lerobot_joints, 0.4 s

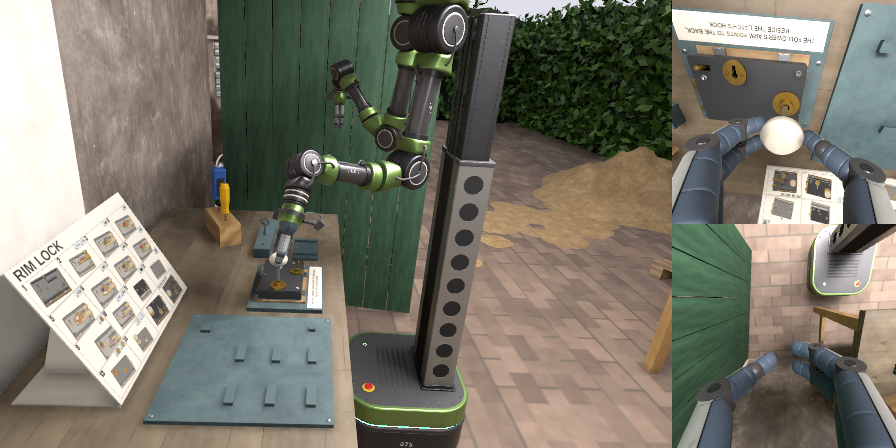R joints 37 0 138 -30 -107 -149, 325 -469 303, -1 0 -100, -8 100 0, 16, tips 0 -17 146, 12 16 147, -12 16 146. L joints 34 2 101 -26 -73 -117, 459 500 118, 23 -4 -97, -2 100 -5, 38, tips 0 27 144, 12 -27 146, -12 -29 146. Torso joints 789. Base. Camera 339 1507 616, -2 -93 -37, -100 -1 6
{"right_j1.pos": 36.7, "right_j2.pos": 0.3, "right_j3.pos": 137.7, "right_j4.pos": -30.3, "right_j5.pos": -106.7, "right_j6.pos": -148.6, "right_grip.pos": 12, "right_thumb_x.pos": 0.0, "right_thumb_y.pos": -17.0, "right_thumb_z.pos": 145.5, "right_index_x.pos": 11.5, "right_index_y.pos": 15.8, "right_index_z.pos": 147.1, "right_middle_x.pos": -11.5, "right_middle_y.pos": 15.8, "right_middle_z.pos": 146.5, "left_j1.pos": 33.8, "left_j2.pos": 1.9, "left_j3.pos": 101.1, "left_j4.pos": -25.6, "left_j5.pos": -72.9, "left_j6.pos": -116.6, "left_grip.pos": 30, "left_thumb_x.pos": 0.0, "left_thumb_y.pos": 26.8, "left_thumb_z.pos": 144.3, "left_index_x.pos": 11.5, "left_index_y.pos": -27.3, "left_index_z.pos": 146.1, "left_middle_x.pos": -11.5, "left_middle_y.pos": -28.7, "left_middle_z.pos": 146.4, "t1.pos": 789.3, "forward.pos": 0.0, "left.pos": 0.0, "turn_left.pos": 0.0}

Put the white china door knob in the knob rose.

{"right_j1.pos": 36.8, "right_j2.pos": 0.3, "right_j3.pos": 137.7, "right_j4.pos": -30.3, "right_j5.pos": -106.7, "right_j6.pos": -148.6, "right_grip.pos": 12, "right_thumb_x.pos": 0.0, "right_thumb_y.pos": -16.9, "right_thumb_z.pos": 145.5, "right_index_x.pos": 11.5, "right_index_y.pos": 15.7, "right_index_z.pos": 147.1, "right_middle_x.pos": -11.5, "right_middle_y.pos": 15.0, "right_middle_z.pos": 146.4, "left_j1.pos": 33.8, "left_j2.pos": 1.7, "left_j3.pos": 100.8, "left_j4.pos": -25.7, "left_j5.pos": -72.5, "left_j6.pos": -116.5, "left_grip.pos": 18, "left_thumb_x.pos": 0.0, "left_thumb_y.pos": 5.3, "left_thumb_z.pos": 136.6, "left_index_x.pos": 11.5, "left_index_y.pos": -8.4, "left_index_z.pos": 140.2, "left_middle_x.pos": -11.5, "left_middle_y.pos": -7.8, "left_middle_z.pos": 140.3, "t1.pos": 789.3, "forward.pos": -0.1, "left.pos": 0.0, "turn_left.pos": 0.0}
